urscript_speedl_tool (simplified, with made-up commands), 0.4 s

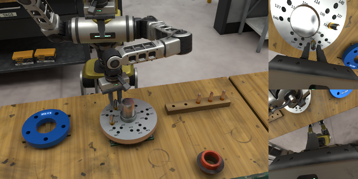R -133 510 940, 0 100 0, -100 0 -5, 0. L -86 739 794, 0 100 0, -92 0 -39, 23. Camera 841, -1 65 76, 100 1 0

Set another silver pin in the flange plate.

right: speedl(in_tool([0.000, 0.000, 0.000, 0.00, 0.00, 0.00]), a=5)
right: rq_move(255)
left: speedl(in_tool([0.013, -0.048, -0.077, 0.00, 0.00, 0.00]), a=5)
left: rq_move(203)
